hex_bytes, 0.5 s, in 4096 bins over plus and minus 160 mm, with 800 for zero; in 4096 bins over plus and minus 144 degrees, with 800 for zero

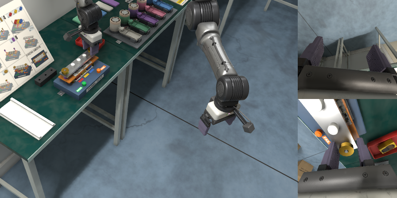R -145 913 1064, 0 100 -1, -70 0 72, 40. L 318 810 623, 0 100 0, -88 0 -48, 94. Base. Camera 1022, 9 75 66, 99 -12 0

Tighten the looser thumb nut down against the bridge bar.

8047E66D87FC7FB815269800800800800800800000800800800
